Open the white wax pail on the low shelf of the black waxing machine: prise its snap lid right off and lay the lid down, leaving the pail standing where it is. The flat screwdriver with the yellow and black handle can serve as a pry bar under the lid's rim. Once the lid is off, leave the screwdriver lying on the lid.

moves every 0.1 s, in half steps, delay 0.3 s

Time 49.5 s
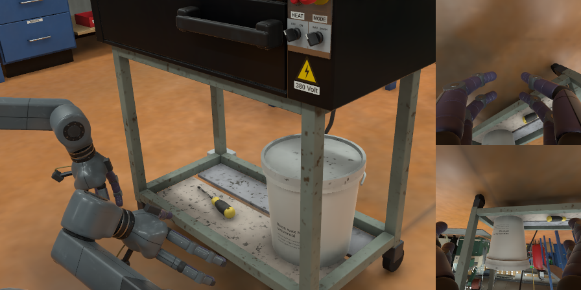C525 R476663470566564539446505584152t522385656i522615659m478615659r478385659e492620355 L420668517516598513494488599046t522533676i522467676m478468676r478533676e316573468

R500532500e500534500 L499534498e500534500
R500520500e500522500 L500520500e500522500
hold
hold
hold
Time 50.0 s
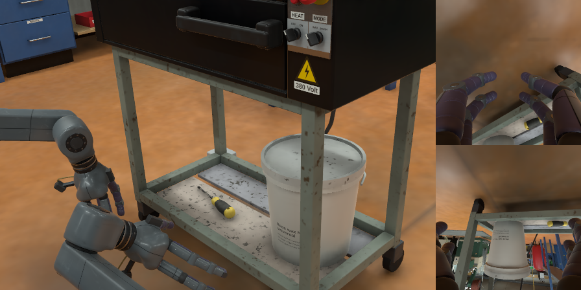C525 R476671470566564539446505584152t522385656i522615659m478615659r478385659e492626355 L420675517516598513494488599046t522533676i522467676m478468676r478533676e316579469

hold
hold
R505500503507500492500 L538498521497470493500
R510502510511502486500 L576496544492438486500
R512504511511502486500 L591498550490428485500
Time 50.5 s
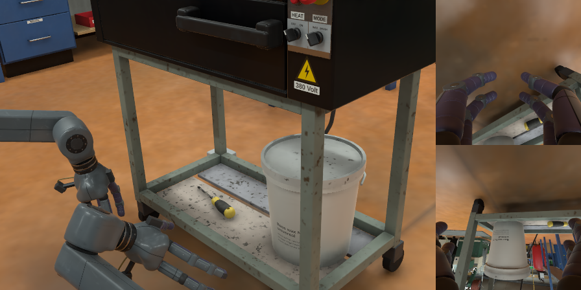C525 R476671470566564539446505584152t522385656i522615659m478615659r478385659e492627355 L420675517516598513494488599046t522533676i522467676m478468676r478533676e316580468

R510500510511500486500 L591496550490428485500
R513500510513502484500 L590496551492428483500
R512502511513502484500 L590502551492428483500
R512502511513500484500 L590504551489428483500
R513502510513500484500 L591504550489428483500
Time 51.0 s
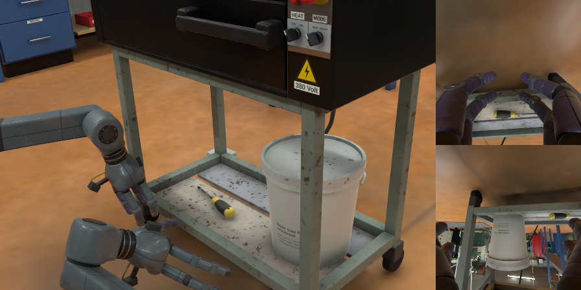C525 R479670473574551544447504585152t522385656i522615659m478615659r478385659e491627356 L441674529520597514440500580046t522533676i522467676m478467676r478533676e331597472

R512502511511502486500 L590506551491428482500
R512500511511500486500 L589510549489428480500
R512500511512500483500 L589514549488430479500
R513502510511500486500 L590514551489430480500
R508502507507500492500 L586514549489432480500
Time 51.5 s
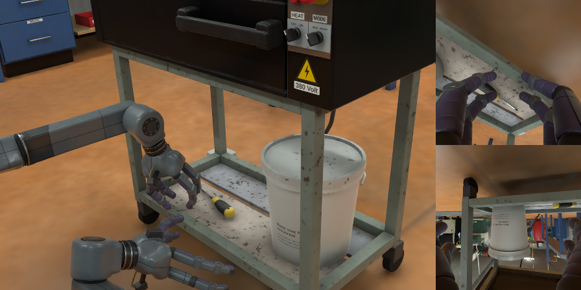C525 R483670476581534548449501586152t522385656i522615659m478615659r478385659e489627358 L466676543524595518405520523046t522533676i522467676m478467676r478533676e357609474

L580512546489438480500
L552508530494460487500
L522502511501484494500
hold
hold
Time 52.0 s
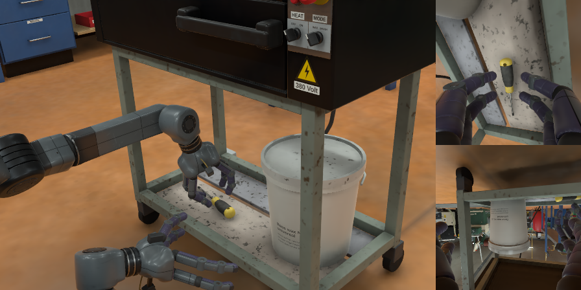C525 R485670478584524549449500586152t522385656i522615659m478615659r478385659e487627359 L489680555528593521415535460046t522533676i522467676m478467676r478533676e391607472

L504518502500498503500
L505536503498496504500
L507538502498498504500
L504534502
L507528502
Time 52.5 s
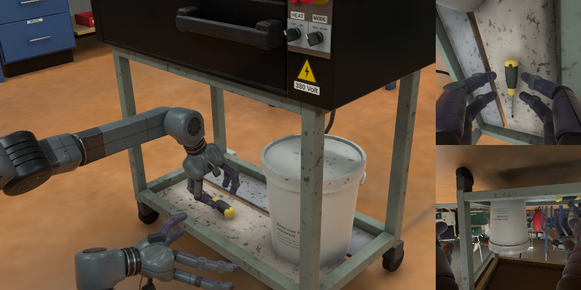C525 R485670478584524549449500586152t522385656i522615659m478615659r478385659e487627359 L490684556527594522416534457046t522533676i522467676m478467676r478533676e395606471

L504524502
L501512502
hold
hold
hold
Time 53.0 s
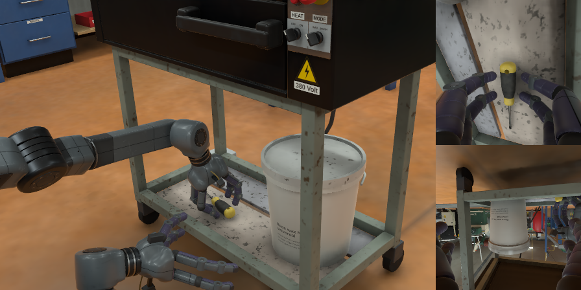C525 R485670478584524549449500586152t522385656i522615659m478615659r478385659e487627359 L491691557526594522416533457046t522533676i522467676m478467676r478533676e402604469

Lt500491499i500508500m500508500r500492500
Lt500488499i500512500m500512500r500488500
Lt500495500i500504500m500504500r500496500
L500500500t500493498i500510497m500510497r500490497
Lt500486495i500521492m500520492r500480492
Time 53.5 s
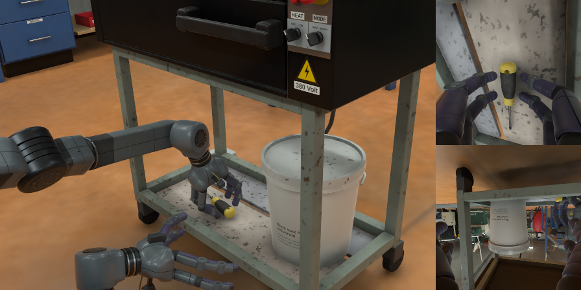C525 R485670478584524549449500586152t522385656i522615659m478615659r478385659e487627359 L491691557526594522416533457039t522529676i522470676m478470676r478530676e402604469

Lt500475490i500534485m500533485r500467485
Lt500475489i500536483m500529486r500471486
Lt500477490i500534485m500526488r500474489
Lt500481492i500529487m500523490r500479491
Lt500487495i500521492m500514494r500487495
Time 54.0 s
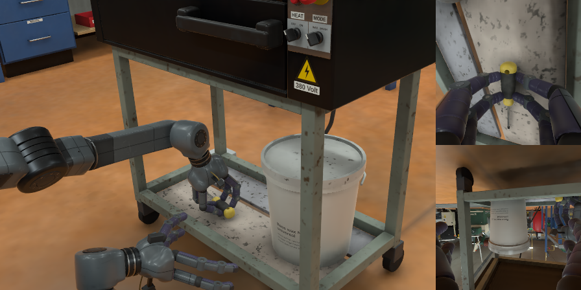C525 R485670478584524549449500586152t522385656i522615659m478615659r478385659e487627359 L491692557526594522416533457025t522521675i522477675m478483673r478517673e402604469

L502500493498508501500i500520493m500513495r500488496
L505500481498522501500t500488495i500519493m500512495r500489496
L507500471500532500500t500487495i500520493m500513495
L505500471500536500500
L506500469499536498500t500486494i500522491m500515494r500487495
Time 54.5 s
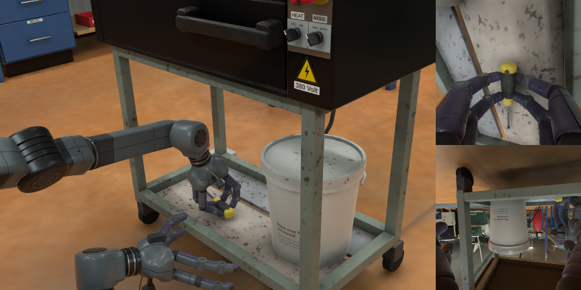C525 R485670478584524549449500586152t522385656i522615659m478615659r478385659e487627359 L492691556526594520414532461025t522521675i522477675m478483673r478517673e402604469

L506500469499536498500t500484494i500524490m500517493r500485494
L508500468500538500500i500525490r500484494
L509500470500538500500
L507500471498538501500i500524490r500485494
L506500469498538501500m500516493
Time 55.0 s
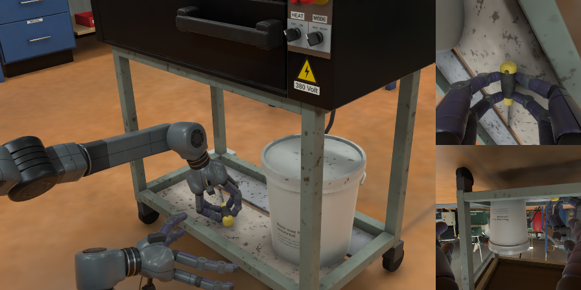C525 R485670478584524549449500586152t522385656i522615659m478615659r478385659e487627359 L494691546532594510406533496025t522521675i522477675m478483673r478517674e396609469

L509502467499536498500
L509502470500536500500t500485494i500523491r500486494
L509500470498538501500
L509500470498538501500
L507502477498528501500
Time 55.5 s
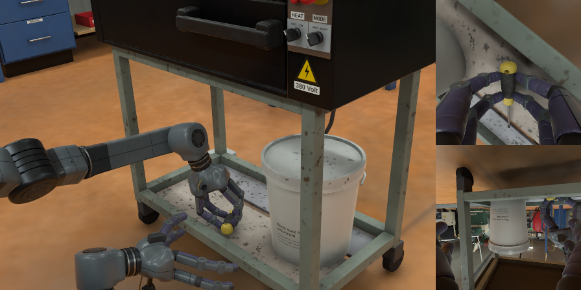C525 R485670478584524549449500586152t522385656i522615659m478615659r478385659e487627359 L496691538534594499409533526025t522521675i522477675m478483673r478517674e397610468

hold
hold
L499500498499500498500
hold
Lt500488496i500519493m500512495r500490497
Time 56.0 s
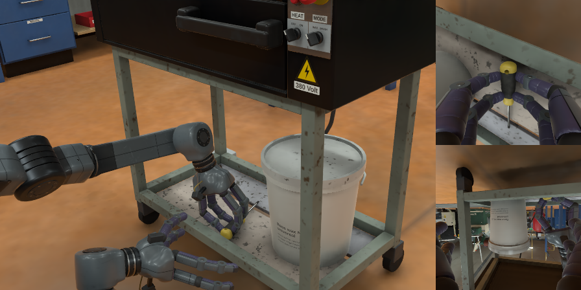C525 R485670478584524549449500586152t522385656i522615659m478615659r478385659e487627359 L497691532532594491418532547025t522521675i522477675m478483673r478517674e401608467

Lt500490496i500516494m500509496r500494498
Lt500495498i500508497m500504498r500497499
Lt500499500i500501500m500500501r500499500
Lt500501500i500499500m500498500r500501500
Lt500502500i500498500m500497500r500503500
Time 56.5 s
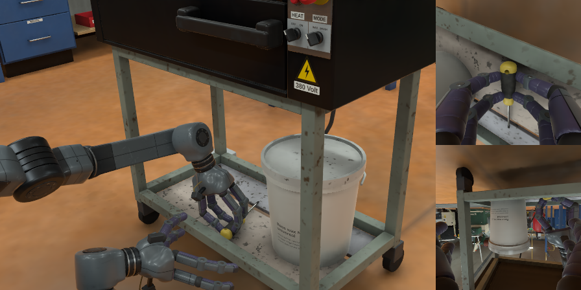C525 R485670478584524549449500586152t522385656i522615659m478615659r478385659e487627359 L497691532532594491418533547026t522522675i522477675m478484673r478518674e400608467

Lt500504500i500497500m500496500r500504500
Lt500507500i500493500m500490501r500510501
L500500500i500493500m500490501r500511501
Lt500504500i500496500m500491502r500509502
Lt500502500
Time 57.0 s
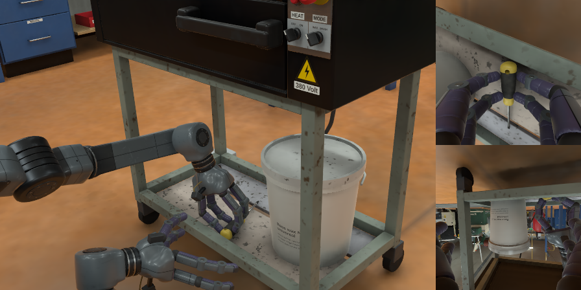C525 R485670478584524549449500586152t522385656i522615659m478615659r478385659e487627359 L497691532532594490418533547032t522525675i522474676m478480673r478521674e400608467

Lm500497501
hold
Lm500498500
L500500500504500505500
L503502500507502512500
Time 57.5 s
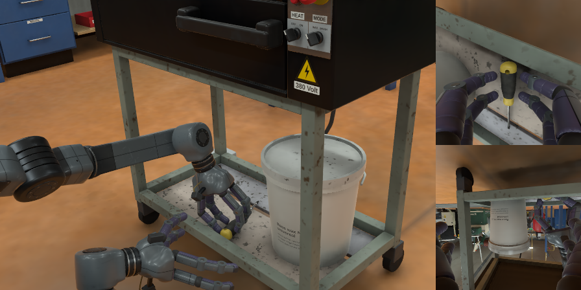C525 R485670478584524549449500586152t522385656i522615659m478615659r478385659e487627359 L497691532532594490418533547043t522531676i522469676m478470675r478531676e400608467

L506502498510502515500r500501500
L503504497510500515500
L503504497510500515500
L506504498511500517500
L506502498511500517500
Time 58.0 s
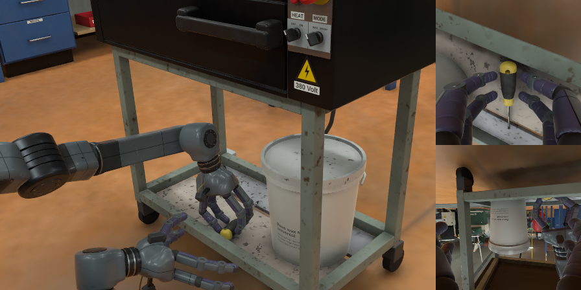C525 R485670478584524549449500586152t522385656i522615659m478615659r478385659e487627359 L498692532523597496416522549043t522531676i522469676m478468676r478531676e404606467

L504504499511500517500
L503502500508500514500
hold
hold
hold
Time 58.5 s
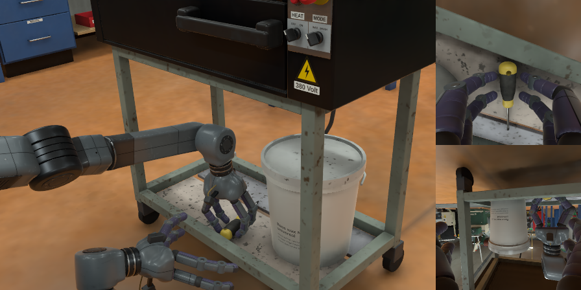C525 R485670478584524549449500586152t522385656i522615659m478615659r478385659e487627359 L498694532509599505414505551043t522531676i522469676m478468676r478532676e412601464

hold
L500502500t500496500i500504500m500504500r500495500
L499502498498498501500
Lt500496500i500504500m500504500r500495500
L502500499t500496500i500504500m500504500r500495500
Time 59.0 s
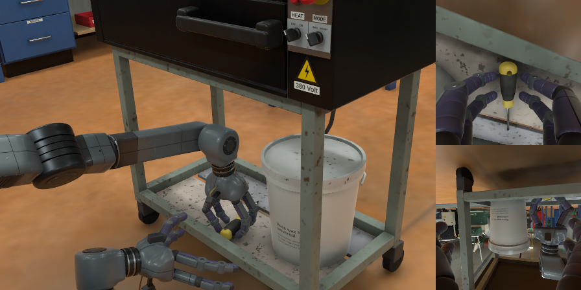C525 R485670478584524549449500586152t522385656i522615659m478615659r478385659e487627359 L498694532508600506414504551042t522531676i522469676m478469676r478531676e414600463

Lt500496500i500504500m500504500r500495500
Lt500496500i500504500m500504500r500495500
Lt500496500i500504500m500504500r500495500
R505500503 L500496500t500501500i500499500m500504500r500495500
R535498521e509486508 L498476501m500504500r500500499
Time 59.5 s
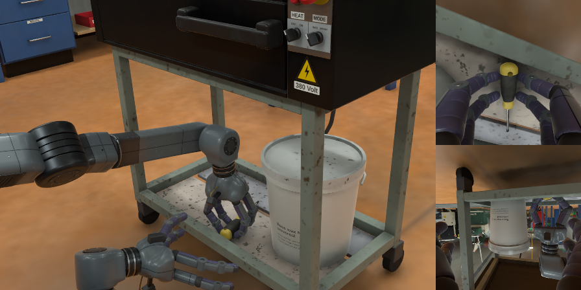C525 R485670478584524549449500586152t522385656i522615659m478615659r478385659e487627359 L498694532507600505413504550031t522525676i522474676m478475675r478524676e416598462

R567494538e514478511 L498454504t500499500i500501499m500499500r500499499
R583494546500498500500e518478509 L491444515500502497500t500489497i500516495m500513495r500485494
R584496543500496500500e519478505 L486448524502506496500t500480493i500529489m500526489r500471488
R584498537500492500500e527478499 L478460533504512489500t500474488i500537483m500536482r500463482e445520521
R583500533500488500500e532478489 L476466537508518481500i500534484m500534483r500466483
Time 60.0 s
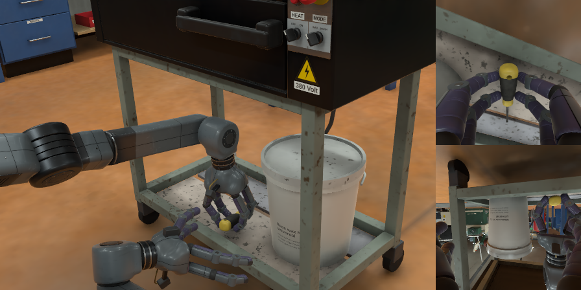C525 R495670484584524549449500586152t522385656i522615659m478615659r478385659e489624361 L498687533507600506413504550030t522524676i522474676m478477676r478522676e412600465

R584502527500482500500e540478483 L471476541513524474500t500476489
R584502525500478500500e545476476 L475480536518532468500
R580504523498476501500e545474474 L476486522522534464500
R574504522498474501500e541474475 L479490506524534463500
R569504524500472500500e535476480 L481492489527534463500
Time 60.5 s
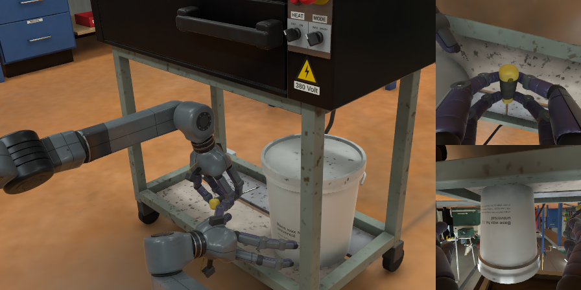C525 R518669493578523558441500581152t522385656i522615659m478615659r478385659e495618360 L493677542525596511425512565022t522520675i522479674m478480675r478518675e394606471

R563504527501474502500e527476486 L484496477530534463500
R551504528498476501500 L487500464532532464500
R543500527498480501500 L487500459535528464500
R532502523500484500500 L489502458536526465500
R526502523500488500500 L490502459536524465500
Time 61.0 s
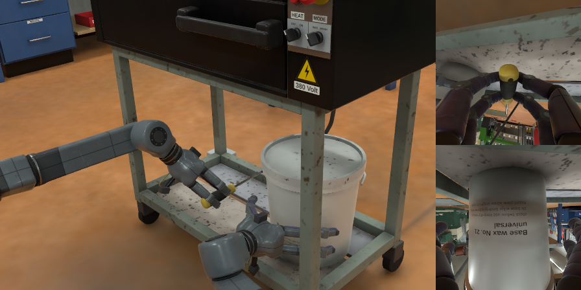C525 R538671502562523575423500564152t522385656i522615659m478615659r478385659e505611356 L488674540563575520458511590022t522520675i522479674m478480675r478518675e358621468

R519500523498492501500 L494502464533520468500
R516498520498494501500 L496504470530514473500
R513500516500496500500 L506508475526510474500
L516512482520506474500
L527516486514502476500
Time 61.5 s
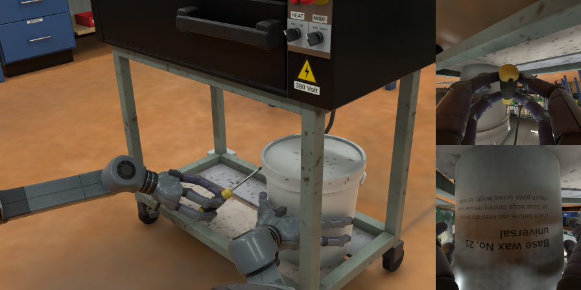C525 R544671508555524580417500556152t522385656i522615659m478615659r478385659e504610358 L487673530584548524477491597022t522520675i522479674m478480674r478518675e344629457

L538516490508500478500
L547518495502498480500
Rm500501499r500499499 L552518497499496480500
L542512497499496483500
Rm500502499r500498499 L522506495
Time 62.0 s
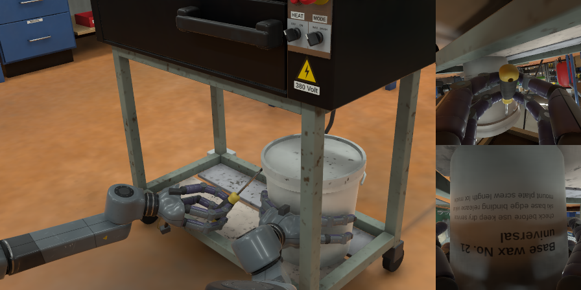C525 R545671510554524581417500555152t522385656i522615659m478615659r478385659e502610360 L495676526594524525478483596022t522520675i522479674m478480674r478518675e357648436

R498498501m500501499
hold
hold
Rt500507508i500495505m500495505r500502503
Rt500519514i500490507m500491507
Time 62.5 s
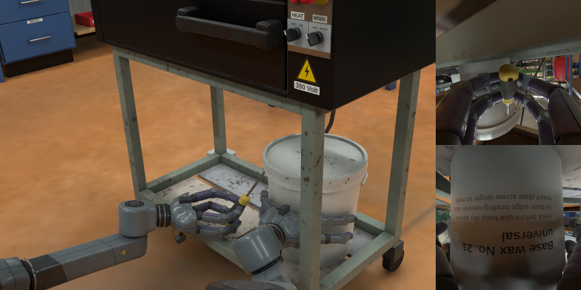C525 R545671510554524581417500555152t522385656i522615659m478615659r478382658e502610360 L500678526595517527475486596022t523520675i522479674m478481674r478518675e367651431

Rt500520514i500486509m500486509r500506506
Rt500513508i500486508m500486508r500514509 Lm500532485r500466483
Rt500510506i500486507m500486508r500513509
R498500501t500510506i500485507m500486508
hold
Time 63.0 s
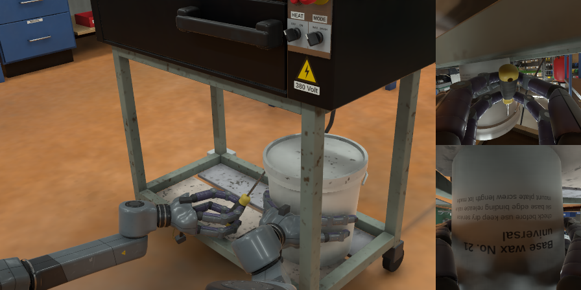C525 R546671509554524581417500556152t522398667i522605666m478610663r478383660e502610360 L501678526595517528475486596022t523520675i522479674m478481674r478519675e367651431

Rt500511506i500487506r500510507
Rt500510506i500488506r500511507
hold
hold
hold
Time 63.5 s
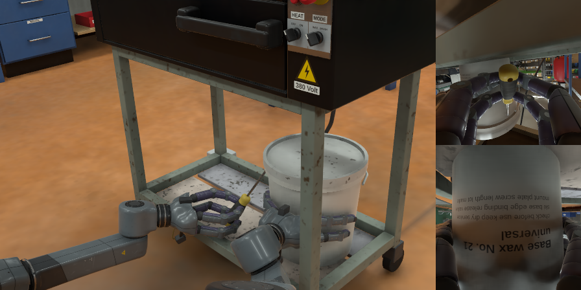C525 R545671509554524581417500556152t522397668i522602668m478608664r478385661e502610360 L501678526595517528475486596022t523520675i522479674m478481674r478518675e367651431

L495496507501516504500t499479491i501530487m501529487r501469485
L487492513501530507500t499483493i501524491m501523491r501474489
L483490517499536508500t499486495i501521493m501519493r501478492
L482494512498534507500t499489496i501518494m501516494r501481493
L483496504493528508500t500490496i501516494m501514495r501484494
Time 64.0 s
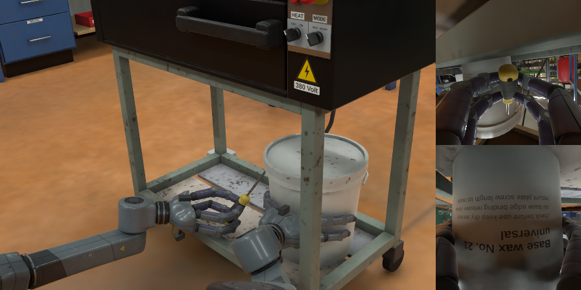C525 R546671509554524581417500556152t522397668i522602668m478608665r478386661e503610360 L499677527597519517485486598022t522520675i522478675m478480675r478519675e366648437

L487500490488522507500t500491496i501514495m501513495r501485494
L492500478485516504500t500491497i501512496m501512496r501487495
L499504470484510503500t500492497i501511496m501511496r501487495
L505502478488504504500m501510496r501488495
L508502491496502508500i501511497m501510497r501488496
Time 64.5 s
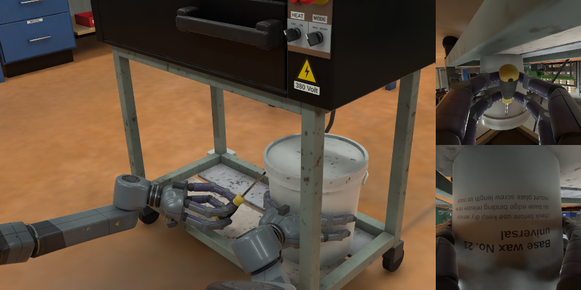C525 R545671509554524581417500556152t522397668i522602668m478608665r478386661e502610360 L496677525597524492509494599024t522521675i522478675m478480675r478519675e367640449

L509500498501500514500i501511497m501510497r501489496
L507498499502500522500m501509497r501489496
L504498499503500523500t499493497i501512496m501509497r501489497
L506498498503500523500i501512496m501509498r501490498
R498500501 L507500497502502524500i501513495m501509498
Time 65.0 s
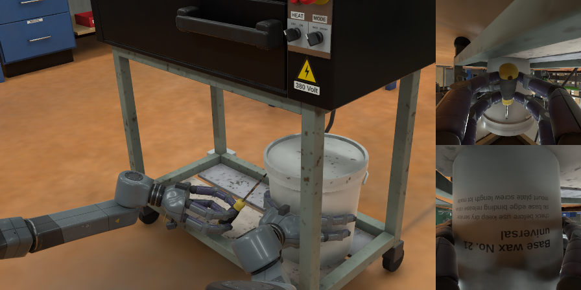C525 R546671510554524581417500556152t522397668i522602668m478608665r478386661e502610360 L497677522594533490511500599025t522521675i522477676m478479674r478519674e364638452

L507500499503502526500i501513495m501508499r501490498e501474530
L507502499504500527500
L507502497503500526500
L499500498
L490500500i501514495m501510498r501492498
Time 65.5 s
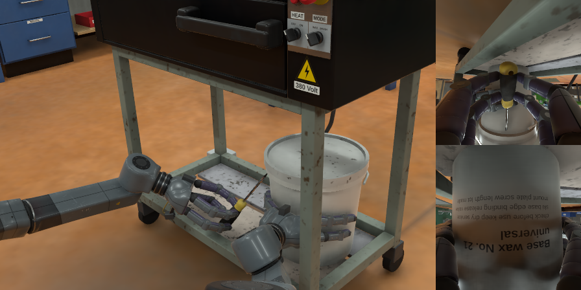C525 R546671510554524581417500556152t522396668i522602668m478608665r478386661e502610360 L498678522586551491511500599028t522523676i522475677m478479674r478519674e362633458

L486502501501500502500
L487500503500500500500
hold
hold
hold
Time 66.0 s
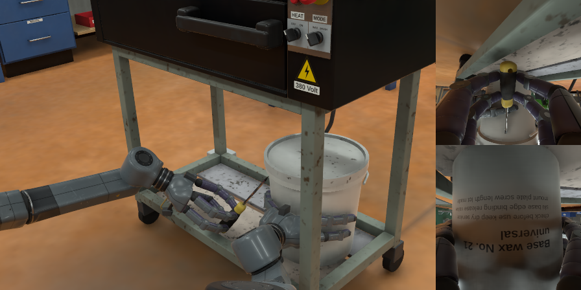C525 R546671510554524581417500556152t522396668i522602668m478608665r478386661e502610360 L495678522583556491511500599028t521523675i522476676m478479676r478519675e360631460

Lt500485494i501523490m501518493r501482492
Lt501476490i501534483m501530486r501470485
Lt501474488i500537481m500533484r500467483
L498498501500500497500
L494496505505492491500
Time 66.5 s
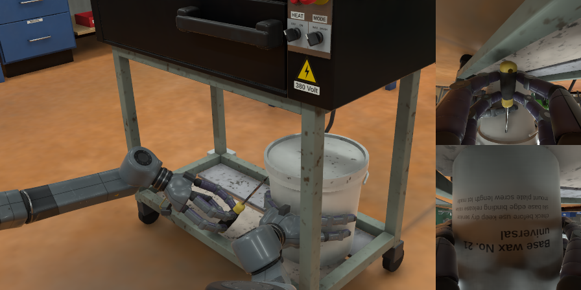C525 R546671510554524581417500556152t522396668i522602668m478608665r478386661e502610360 L495678522582556491511500599027t522522675i522477676m478480675r478518675e360630460

L491496508512484483500
L499498511514480479500
L513500510511480478500
L521500506510482477500
L522502505510482477500
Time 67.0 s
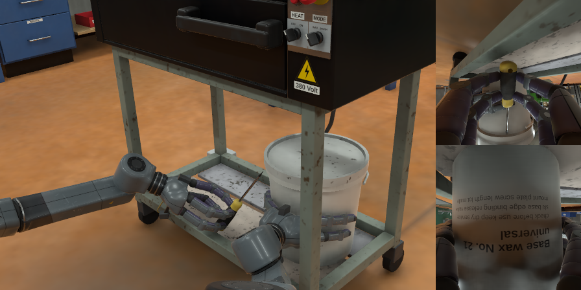C525 R546671510554524581417500556152t522396668i522602668m478608665r478386661e502610360 L494677524588547503501492600026t522522675i522477675m478480675r478518675e355635455

L524504504508482478500
L524502501508484481500
L524502498506484482500
L523502500503484485500
L514502499502490490500
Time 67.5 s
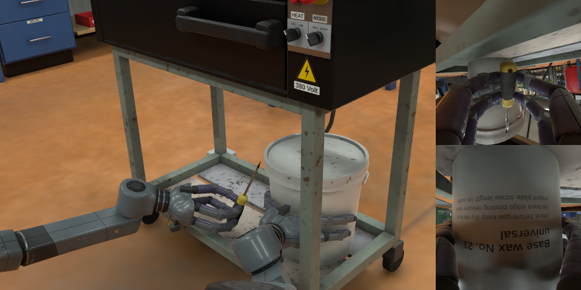C525 R546671510554524581417500556152t522396668i522602668m478608665r478386661e502610360 L500677526594529519485486598026t522522675i522477675m478480675r478518675e360644444

L504500499
hold
L502500499499500498500
hold
L500498500
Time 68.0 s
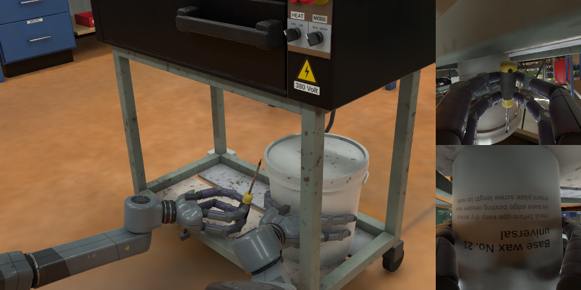C525 R546671510554524581417500556152t522396668i522602668m478608665r478386661e502610360 L504677527594520527475485596026t522522675i522477675m478480675r478518675e367649434

hold
Le490494510
Li501537481e481488521
Le479486525
Le479486525
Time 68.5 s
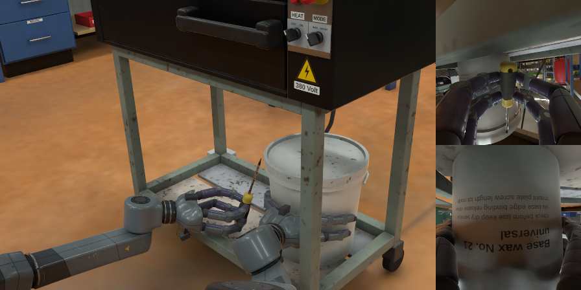C525 R546671510554524581417500556152t522396668i522602668m478608665r478386661e502610360 L504677526594520527475486596026t522522675i522477675m478480675r478518675e368650434

Le480486524
Le484486521
Le485488520
hold
hold
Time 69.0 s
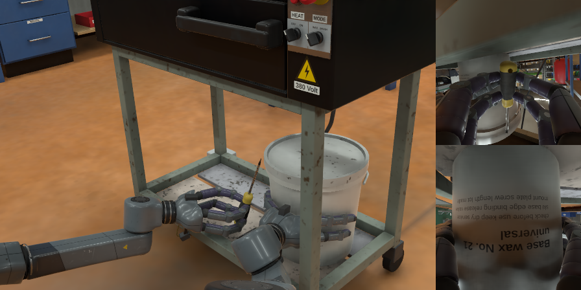C525 R546671510554524581417500556152t522396668i522602668m478608665r478386661e502610360 L504677526594520527475486596026t522522675i522477675m478480675r478518675e361645441

hold
R498502501 L509500495500500503500
R498506501 L517498492
R498508501 L513492494
R498510501 L510490497498500501500
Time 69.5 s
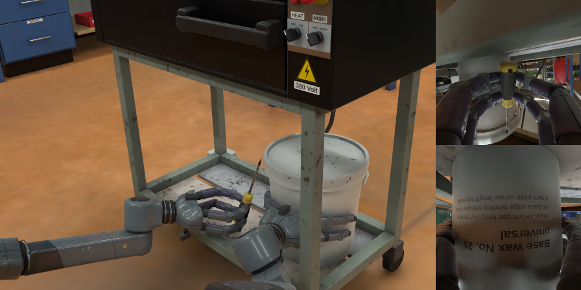C525 R546671510554524581417500556152t522396668i522602668m478608665r478386661e502610360 L505677526594520527475486596026t522522675i522477675m478480675r478518675e360644443

L506486498
L502484499
L500486500
L501486502501500502500
L503486500
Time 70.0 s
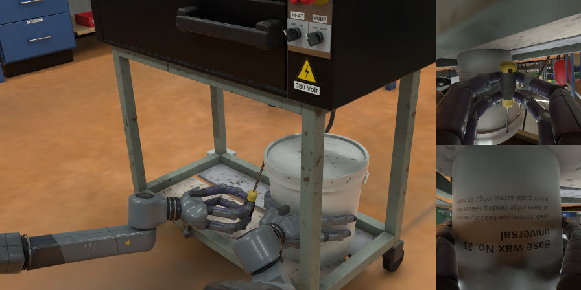C525 R546671510554524581417500556152t521396668i522602668m478608665r478386661e502610360 L507674525594521527475487596026t522522675i522477675m478481675r478518675e360642445

R497510500 L503480500t499475489i501538480m501531485r501468484
L503476500
L502478499
Rm500490505 L502482499
Rm500490505
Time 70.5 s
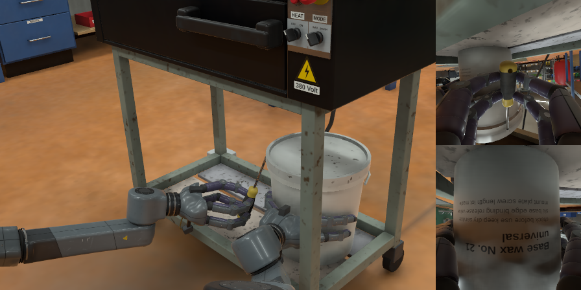C525 R546672510554524581417501556152t521397669i522600669m478605667r478387661e502611360 L507671525593523528475486596026t522522675i522477675m478481675r478518675e357640449

Rm500490505
Rm500489505
hold
R494508502 L503492500502502493500
R494510502 L504494502
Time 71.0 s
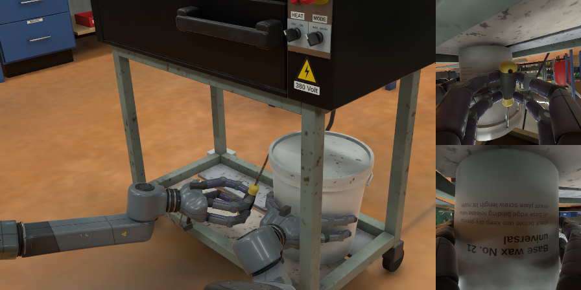C525 R546671509554523581417500556152t521397669i522600669m478603667r478387661e502611360 L507670525593523528475486596026t522522675i522477675m478481675r478518675e356638451

R494512502 L506494501502500493500
R494512502 L506492501502500490500
L507494499502502490500
Ri500492504m500490505 L504496499
Rt500508504i500492504m500489505r500506504 L503496500
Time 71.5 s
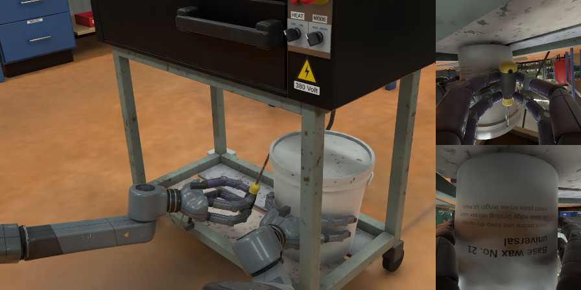C525 R545673510554524581417500555152t522399670i522598670m478601668r478388663e501611361 L508669526594520527475486596026t522522675i522477675m478481675r478518675e359641448

Rm500488505 L502496499502500496500
Rt500509505i500492503m500487506
hold
Rt500507503i500494502m500490504r500505503
Rt500502501i500498501m500497501r500502501 L496502498
